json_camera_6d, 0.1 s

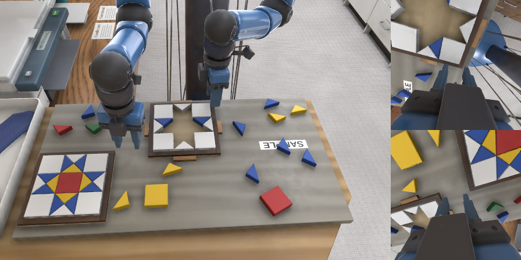R -167 29 743, -3 63 78, -100 -8 2, 36. L 52 -94 853, -2 63 78, -17 -77 62, 37. Base. Camera 669, 2 -63 -77
{"right": {"position": [-0.167, 0.029, 0.743], "rotation": [-0.075, 0.772, -0.631, -0.997, -0.076, 0.025], "gripper": 0.036}, "left": {"position": [0.052, -0.094, 0.853], "rotation": [-0.985, 0.116, -0.126, -0.169, -0.767, 0.619], "gripper": 0.037}, "base": [0.000, 0.000, 0.000]}

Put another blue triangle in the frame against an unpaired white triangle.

{"right": {"position": [-0.103, 0.042, 0.738], "rotation": [-0.032, 0.774, -0.632, -0.999, -0.037, 0.005], "gripper": 0.036}, "left": {"position": [0.088, -0.097, 0.856], "rotation": [-0.977, 0.153, -0.150, -0.213, -0.760, 0.614], "gripper": 0.037}, "base": [0.000, 0.000, 0.000]}
